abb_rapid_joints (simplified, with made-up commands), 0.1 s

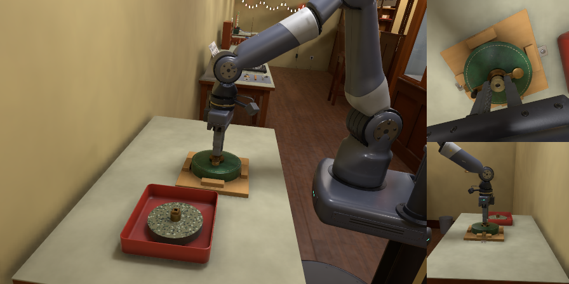R joints -22 30 92 0 58 19, 458 162 82, 1 0 -100, -6 100 0, 25. Torso joints 481. Base. Camera 277 889 440, 24 -88 -41, -95 -29 8
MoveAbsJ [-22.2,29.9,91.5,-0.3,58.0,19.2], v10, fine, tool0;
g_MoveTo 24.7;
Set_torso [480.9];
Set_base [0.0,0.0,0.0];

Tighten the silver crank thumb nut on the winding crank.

MoveAbsJ [-22.0,30.1,91.4,0.1,58.2,46.1], v20, fine, tool0;
g_MoveTo 0.0;
